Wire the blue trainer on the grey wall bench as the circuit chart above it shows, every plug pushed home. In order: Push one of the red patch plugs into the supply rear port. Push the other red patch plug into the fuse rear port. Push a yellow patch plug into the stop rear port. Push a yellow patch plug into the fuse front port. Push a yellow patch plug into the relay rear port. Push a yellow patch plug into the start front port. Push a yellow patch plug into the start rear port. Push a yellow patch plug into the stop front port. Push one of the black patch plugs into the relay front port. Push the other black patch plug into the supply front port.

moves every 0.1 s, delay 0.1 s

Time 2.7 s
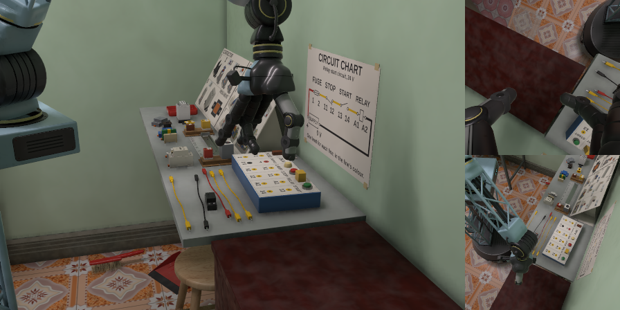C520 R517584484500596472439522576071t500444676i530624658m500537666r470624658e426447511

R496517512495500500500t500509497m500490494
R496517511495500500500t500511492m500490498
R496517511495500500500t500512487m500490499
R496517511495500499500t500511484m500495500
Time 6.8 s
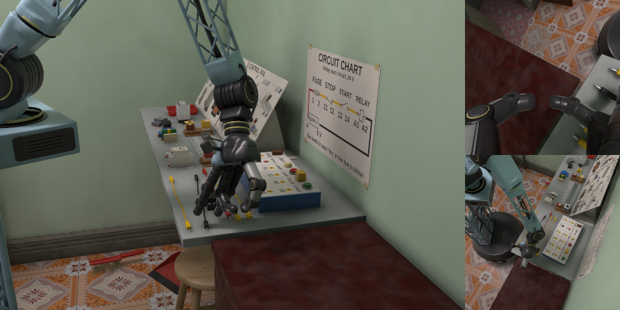C520 R503624496501585447440543567020t500477658i530625657m500520660r470623659e450461533

R500483500
R500488500
R500496500500500500500
hold
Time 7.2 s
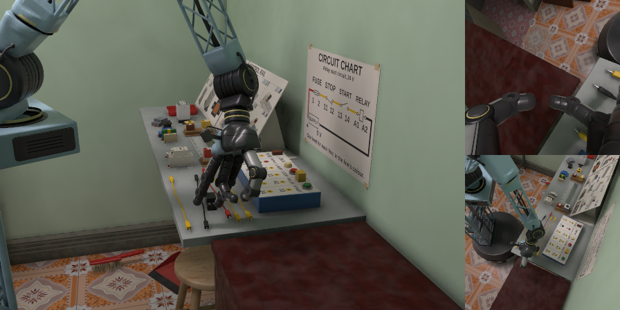C520 R503618496502585447440543567020t500477658i530625657m500520660r470623659e446458532

hold
R507502506
R514504513
R518506517e512510502
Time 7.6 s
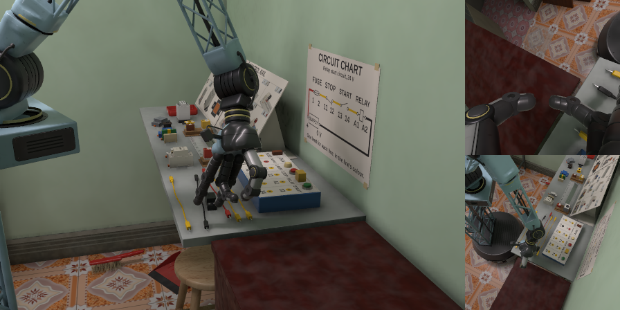C520 R505618498502585447440544567020t500477658i530625657m500520660r470623659e448459533

R518507517
R514510512
R510513509
R505512504
